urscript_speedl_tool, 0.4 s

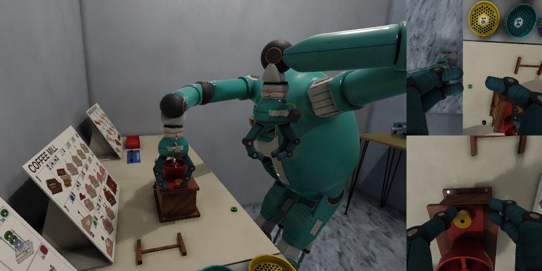R -84 314 672, 0 100 -1, -96 0 -29, 45, tips 0 -34 146, 12 29 146, -12 29 146. L 160 189 541, 0 100 0, -96 0 -29, 28, tips 0 23 129, 12 -22 130, -12 -22 130. Base. Camera 442, 0 24 97, 100 -2 0

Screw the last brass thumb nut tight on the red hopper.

speedl(in_tool([0.003, 0.043, 0.000, 0.00, 0.00, 0.00]), a=5) # right
rq_move(181) # right
set_thumb([0.000, 0.007, -0.003]) # right
set_index([0.000, 0.000, 0.000]) # right
set_middle([0.000, 0.000, 0.000]) # right
speedl(in_tool([0.000, 0.000, 0.000, 0.00, 0.00, 0.00]), a=5) # left
rq_move(198) # left
set_thumb([0.000, 0.000, 0.000]) # left
set_index([0.000, 0.000, 0.000]) # left
set_middle([0.000, 0.000, 0.000]) # left
set_base([0.000, 0.000, 0.000])
